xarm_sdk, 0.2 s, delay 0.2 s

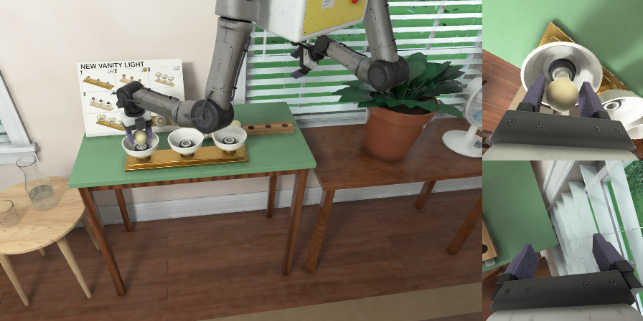R 268 -258 230, 72 19 -67, 64 -56 53, 94. L 333 466 120, 0 0 -100, -7 -100 0, 57. Base. Camera -715 850 874, 60 -50 -63, -63 -78 2
right.set_servo_cartesian([268.0, -257.5, 229.7, 141.9, -31.7, 71.0])
right.set_gripper_position(850)
left.set_servo_cartesian([332.6, 465.9, 120.0, 180.0, 0.0, -4.3])
left.set_gripper_position(517)
base.move(0.0, 0.0, 0.0)

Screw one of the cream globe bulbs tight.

right.set_servo_cartesian([267.9, -257.5, 229.9, 141.9, -31.7, 71.0])
left.set_servo_cartesian([332.4, 466.5, 120.4, 179.9, -0.2, -3.8])
left.set_gripper_position(364)
base.move(0.0, -0.1, 0.0)
